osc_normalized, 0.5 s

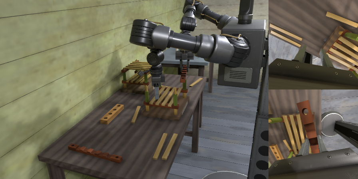R 381 -133 250, -1 0 -100, -98 -22 1, 27. L 436 202 203, -2 0 -100, 35 -94 -1, 48. Base. Camera -25 1315 715, 44 -82 -37, -89 -45 -6

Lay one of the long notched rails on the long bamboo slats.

[0.039, 0.111, -0.170, -0.002, 0.000, -0.205, 1.00, 0.125, 0.286, -0.114, -0.002, -0.013, 0.590, 0.13, 0.000, 0.000, 0.000]
